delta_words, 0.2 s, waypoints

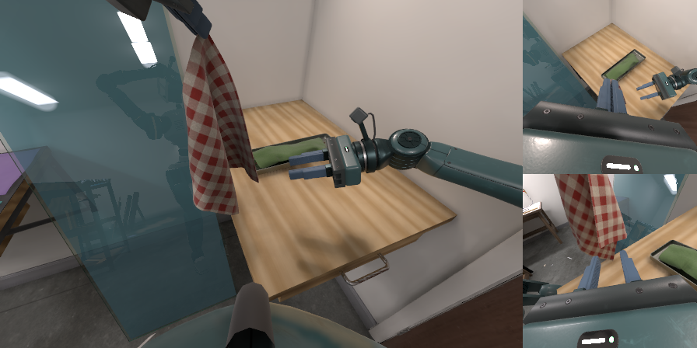R 73 285 340, -95 30 10, 11 0 99, 36. L -81 31 322, 27 60 75, 86 21 -47, 2. Base. Head -2 42. Camera 1250, 0 67 74, 100 0 0

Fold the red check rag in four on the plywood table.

R left 4 away 2 tipleft 1 L left 3 near 1 ccw 7 open 1 B500500501
